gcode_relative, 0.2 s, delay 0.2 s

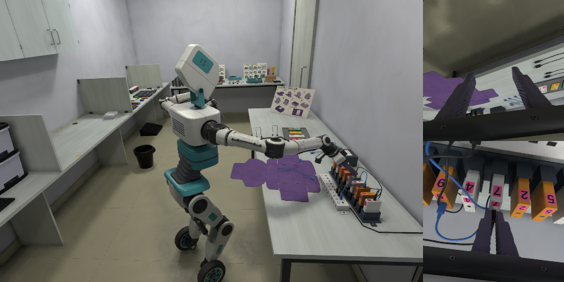R 626 -656 134, 58 -41 -71, 58 81 0, 9. L 426 331 213, 34 -47 -81, 82 58 0, 70. Base. Camera -564 -1269 860, 45 80 -40, 86 -51 -6

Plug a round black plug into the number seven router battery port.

T1 G91 G1 X0.3 Y0.4 Z9.7 A0.0 B0.0 C0.0 S0.4
